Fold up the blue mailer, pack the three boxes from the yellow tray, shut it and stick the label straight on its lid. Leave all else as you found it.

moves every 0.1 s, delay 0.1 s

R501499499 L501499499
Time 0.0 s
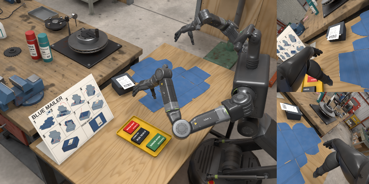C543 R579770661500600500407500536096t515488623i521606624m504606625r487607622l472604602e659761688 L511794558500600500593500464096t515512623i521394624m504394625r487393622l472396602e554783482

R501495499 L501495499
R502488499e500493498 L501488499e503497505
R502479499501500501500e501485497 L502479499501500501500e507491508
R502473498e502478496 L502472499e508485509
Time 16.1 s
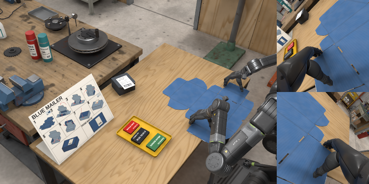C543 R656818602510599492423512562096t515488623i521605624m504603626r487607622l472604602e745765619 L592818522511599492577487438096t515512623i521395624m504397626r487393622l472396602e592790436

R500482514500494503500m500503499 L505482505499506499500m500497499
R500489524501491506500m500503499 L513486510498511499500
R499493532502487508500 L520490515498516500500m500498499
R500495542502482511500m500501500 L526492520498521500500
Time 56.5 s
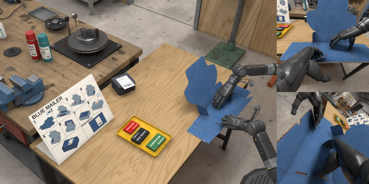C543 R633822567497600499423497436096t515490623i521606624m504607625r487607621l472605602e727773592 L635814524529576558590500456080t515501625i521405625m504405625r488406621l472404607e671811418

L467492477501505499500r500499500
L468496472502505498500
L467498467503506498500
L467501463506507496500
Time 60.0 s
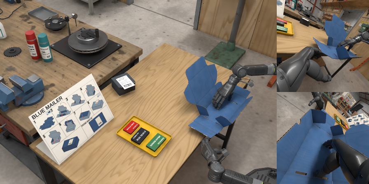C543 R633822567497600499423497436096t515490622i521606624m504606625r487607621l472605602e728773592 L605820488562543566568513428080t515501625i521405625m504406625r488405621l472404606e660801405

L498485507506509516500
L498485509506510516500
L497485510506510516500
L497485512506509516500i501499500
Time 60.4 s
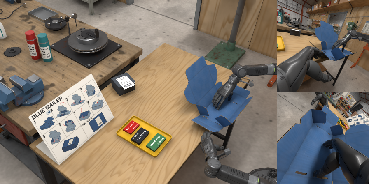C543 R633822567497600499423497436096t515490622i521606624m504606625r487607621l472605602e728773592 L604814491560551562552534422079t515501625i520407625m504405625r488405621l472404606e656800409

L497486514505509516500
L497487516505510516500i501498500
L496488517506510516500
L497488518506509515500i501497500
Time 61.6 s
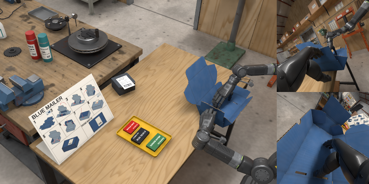C543 R633822567497600499423497436096t516490622i521606624m504606625r487607621l472605602e728773592 L603801513540572557482567428080t515501625i522406625m504406625r488405621l472404606e641795432

L507495527505509515500
L504496518503505509500
L501499507501502504500
hold
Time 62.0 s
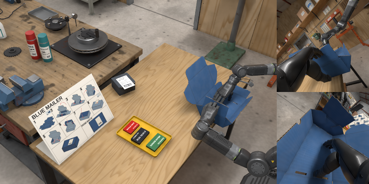C543 R633822567497600499423497436096t516490622i521606624m504607625r487607621l472605602e727773592 L605799522534574558463567436081t515501625i521405625m504405625r488405621l472404606e639794439

L500500500
Li500501500
hold
Rm499498502
hold
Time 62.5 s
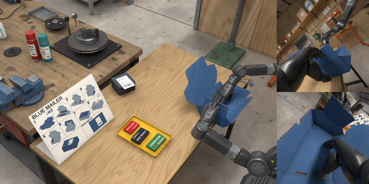C543 R633822567497600499423498436096t516490622i521606624m504606625r487607621l472605602e727773592 L605799522533574558462567436080t515501625i521405625m504406625r488405621l472404606e639794439

hold
L495503485497495491500t500505500i501495500m500495500r500495500l500496498e502501485
L491506469494490482500t500510499i501489499m500489500r500493500l500493496
L490505459492487478500t500510498i501488498m500489500r500490500l500493496
L492503459492487478500i500492498
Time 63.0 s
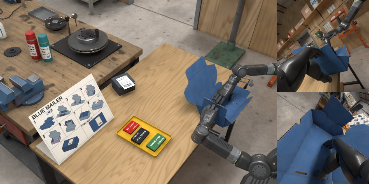C543 R633822567497600499423497436096t516490622i521606624m504607625r487607621l472605602e727773592 L603801516538572557476568431092t515506624i521400625m504400625r488400621l472400605e640794434

L494500458492488480500i500495498m500498500r500496500l500499500
L496498460492488481500i500498499
L499494469491488486500i500502501l499500500
L503491480488488493500
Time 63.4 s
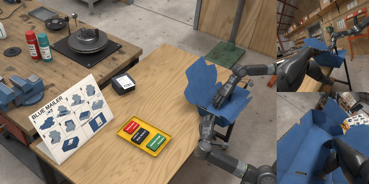C543 R633822567497600499423497436096t515490622i521606624m504606625r487607621l472605602e728773592 L601801498548566557509561421096t515512623i521393624m504394625r487393621l472396602e645796420

L507488492485487500500l500499499
L510486500482486504500
L512484505481486507500
L513483508480486508500
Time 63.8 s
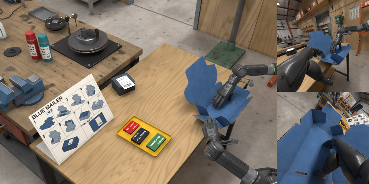C543 R633822567497600499423497436096t515490622i521606624m504606625r487607621l472605602e728773592 L603796492540576551527544414096t515512623i521394624m504394625r487393622l473399604e648793406

Rm500498501 L514484510480486508500
L513484510480485508500
L513484511480485509500
L514485512480486509500
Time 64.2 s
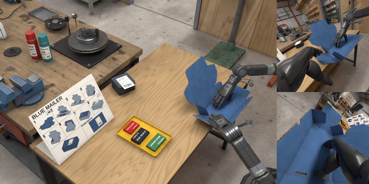C543 R633822567497600499423497436096t515490622i521606624m504607625r487607621l472605602e727773592 L608790495521592533541522411096t515512623i521394624m504394625r487393622l473399604e644784398

L516487516481486508500
L517489520482486507500
L518494526487490506500
L520500532491494504500
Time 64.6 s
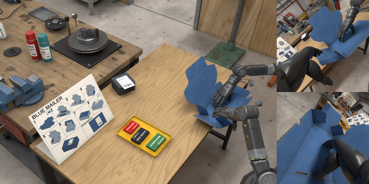C543 R633822567497600499423497436096t515490622i521606624m504607625r487607621l472605602e727773592 L614785500504600508557504418096t515512623i521394624m504394625r487393622l473399604e633778409

L524506538495497502500
L526509543
L526512543
L524512540
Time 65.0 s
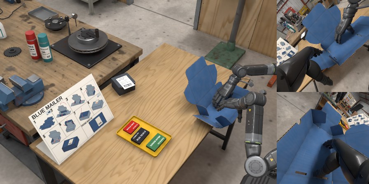C543 R633822567497600499423497436096t515490622i521606624m504607625r487607621l472605602e727773592 L624787514500600500562500421096t515512623i521394624m504394625r487393622l473399604e629781430

L519513532
L514515523
L508520514
L504526508
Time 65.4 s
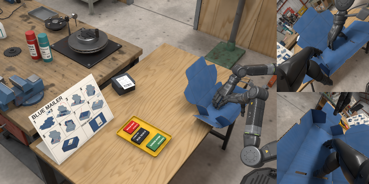C543 R633822567497600499423498436096t516490622i521606624m504607625r487607621l472605602e727773592 L633793528500600500562500421096t515512623i521394624m504394625r487393622l473398604e632785443

L502533504
Rm499497502 L499537502
L496535503
L493528505
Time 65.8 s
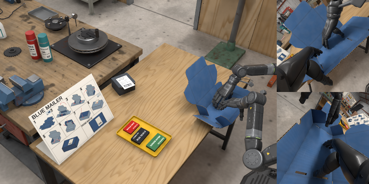C543 R633822567497600499423498436096t516490622i521606624m504607625r487607621l472605602e727773592 L634806530500600500561500421096t515512623i521394624m504394625r487393622l473398604e636791440

L494517504
hold
hold
hold
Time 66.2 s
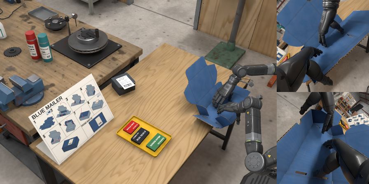C543 R633822567497600499423497436096t515490622i521606624m504607625r487607621l472605602e727773592 L632813531500600500561500421096t515512623i521394624m504394625r487393622l473398604e638793439

hold
hold
L499500499
hold
L499500500
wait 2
L493507505
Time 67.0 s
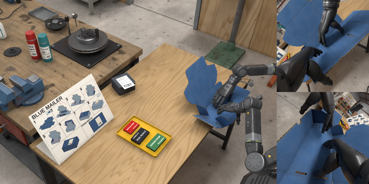C543 R633822567497600499423497436096t515490622i521606624m504607625r487607621l472605602e727773592 L632813531500600500561500421096t515512623i521394624m504394625r487393622l473398603e638793438

L488515510
Rm500497501 L488518510
L492517506
L496516503
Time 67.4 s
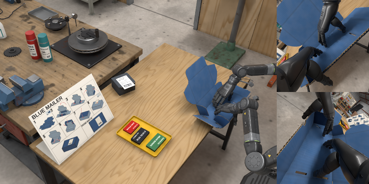C543 R633822567497600499423497436096t515490622i521606624m504607625r487607621l472605602e727773592 L629818534500600500561500421096t515513622i521394624m504394625r487393622l473398603e639793439

L498517501t500498501l499498499
L500512500
R502511500m500496502 L500511499
R501506501
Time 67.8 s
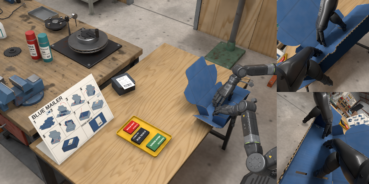C543 R633822567497600500423498436096t515490622i521606624m503607625r487607621l472605602e727773592 L628822535499600502561502421096t515513623i521394624m504394625r487393622l472396603e640795439

R500500501m501496502 Lt500499500
R500494502
R502487503t500497501 Lm500498501
R507482508m500500499
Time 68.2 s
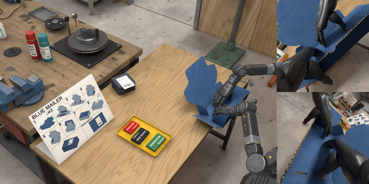C543 R633821567499600500423499436096t515491622i521606624m504604627r487607621l472605602e727773592 L627822535498600503561504421096t515511623i521394624m504396624r487393622l472396602e640795438

R514481515500501499500t500497500m500503498e513489513 Lm500496501
R522482523496506499500m500503499e526491517 Lt500501499m500496502
R528483529492513500500e537495519 Lm500495502
R529487529489519500500
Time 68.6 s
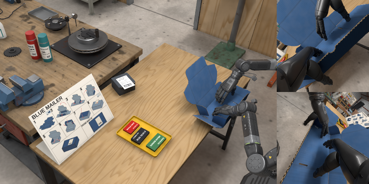C543 R639813573500600498421499439096t515488623i521606624m504606625r487607621l472605602e733769597 L627822535497600503561504421096t515511623i521394624m504396625r487393622l472396602e640795438

R527492527487522499500 Lt500498500
R525494526486523499500 Lt500497501m501494501
R524495526486524500500 Lt500496501
R524496525486524500500 Lt500497501m501493500
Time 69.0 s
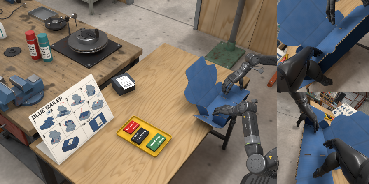C543 R651809583497598481406490466096t515488623i521606624m504606626r487607621l472605602e751769602 L628822535497600503561504421096t515510623i521394624m504396626r487393622l472396602e640795438

R522497525487523499500
R518498526487523499500
R512499527486524500500 Lm501494500
R505501527486524500500 Lm500497500
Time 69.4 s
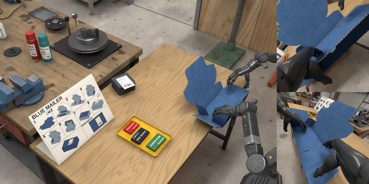C543 R660807593487593466401487502096t515488623i521606624m504606626r487607621l472605602e767768603 L628822535497600503562504421096t515508623i521394624m504391625r487393622l472396602e640795438

R499503527487523499500e510497500 Lm500500501
R493505528487524499500e503499500 Lm500502501
R488506528487524500500e497502499 Lt501500500m500503501
R486508528486524500500e494505499 Lm500504501
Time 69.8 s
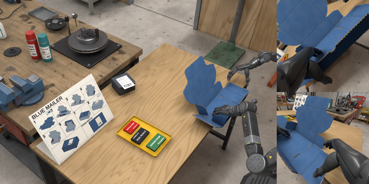C543 R661808605473585454408491538096t515488623i521606624m504606626r487607621l472605602e772767603 L628822535497600503561504421096t515507624i521394624m504389625r487393622l472396602e640795438

R486507526487522500500 Lm500504501
R491505516493514500500 Lm500505502
R496501506498505500500 Lm500506502
R499500500 Lm500507502
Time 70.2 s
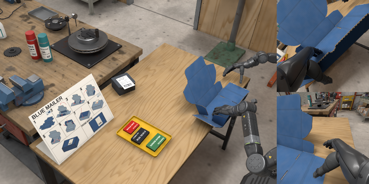C543 R656810615459576451423500564096t515488623i521606624m504606626r487607621l472605602e770769603 L627822535497600503561504421096t516507623i521394624m504389624r487393622l472396602e640795438

hold
Lt499500500m500508502
Lm500509503
hold
Lm501510503
Lm501511503
hold
Lm500512503
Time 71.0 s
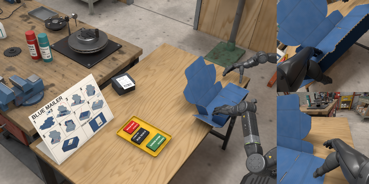C543 R656810615459576451423500564096t515488623i521606624m504606626r487607621l472605602e770769603 L627822536497600503561504421096t515508623i521394624m504390625r487393622l472396602e640795438

hold
Lm500513502
hold
Lm500513502
Lm500514502
Lm500514503
R499499499
Lt501500500m500515503
hold
hold
Lm500516502
hold
hold
Lt499499500m500517502
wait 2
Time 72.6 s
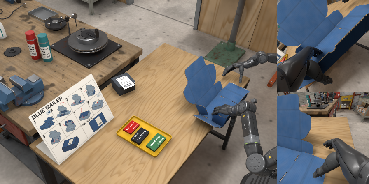C543 R655810615459577451423500564096t515488623i521606624m504606626r487607621l472605602e770769603 L627822536497600503561504421096t516507623i521394624m504392625r487393622l472396602e640795438

Re499508496
Re498516492 Lm500518503
Re497520489
Re496521488
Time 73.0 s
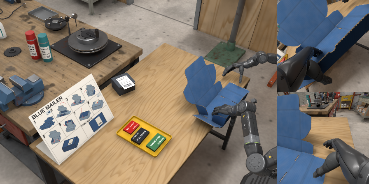C543 R655810615459577451423500564096t515488623i521606624m504606626r487607621l472605602e769772601 L627822536497600503561504421096t515507623i521394624m504393625r487393622l472396602e640795438

Re495522487
Re494522487
R499499499e492522486 Lm500518502
Re492519486 Lt501500500
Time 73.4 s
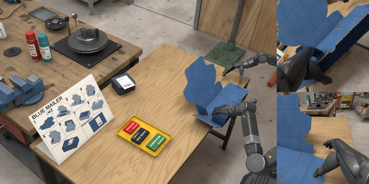C543 R655810615459576451423500564096t515488623i521606624m504606626r487607621l472605602e767781596 L627822536497600503561505421096t515507623i521394624m504393625r487393622l472396602e640795438

hold
hold
Lm500518502
hold
Lm500519502
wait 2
R485507488t500506502i500496502m500498500r500497500l500499501 Lt499500500
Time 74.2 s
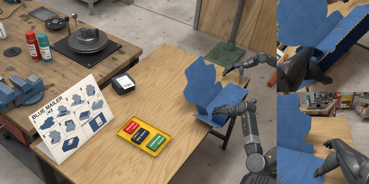C543 R655810615459576451423500564096t515488623i521606624m504606626r487607621l472605602e765786593 L627822536497600503561505421096t516507623i521394624m504393625r487393622l472396602e640795438

R471515479t500509502i500490502m500493500r500492500l500495503
R467517475t500508501i500491501m500489500r500489500l500491505 Lm501518502
R474512481m500496500r500494500
R485506484t500503500i500498500m500495500r500496500
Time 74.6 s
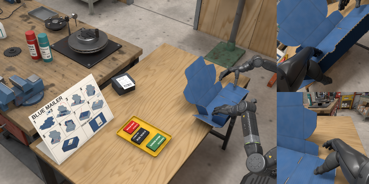C543 R646815609459576450423500564087t515496625i521596626m504599625r487599621l472600605e758789590 L627822536497600503561505421096t515507623i521394624m504394625r487393622l472396602e640795438

R495501485500502500500t500503501m500499500
R504495480500504500500t500512501i500494501m500496500
R509490474500505500500t500501500i499500500m500499500
R511486470500507500500t500507500i500497500m500498500r500496500l501497501
